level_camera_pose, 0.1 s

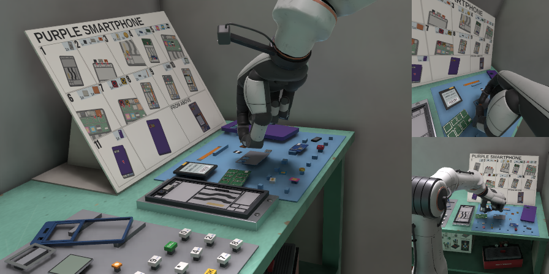R 59 287 847, -18 98 0, -12 -2 99, 0, tips 24 52 154, 26 80 157, 9 63 96, -14 58 85, -30 57 78. Base. Camera 1098, -2 30 95, 100 5 0
R515572462482598500488498599000t500500500i500500500m500500500r500500500l500500500 B500500500

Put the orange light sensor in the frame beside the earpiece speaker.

R507572457482598503504498600000t500501499i500498499
